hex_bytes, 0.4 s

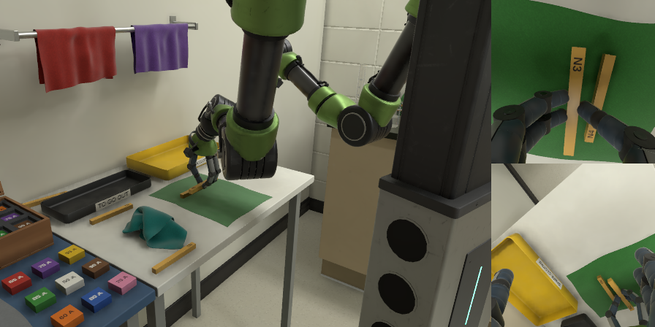R 26 347 1296, -15 98 10, 42 15 -90, 126, tips 0 -75 146, 12 74 147, -12 74 147. L -114 504 1121, 0 100 0, -84 0 54, 8, tips 0 13 145, 12 -12 147, -12 -12 146. Base. Camera 549, 1 37 93, 100 -2 0

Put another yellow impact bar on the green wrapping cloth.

8008008008008008000008008008008008008008008008007E97F385F7FF80382AFFF800800800800800800800800800800800800
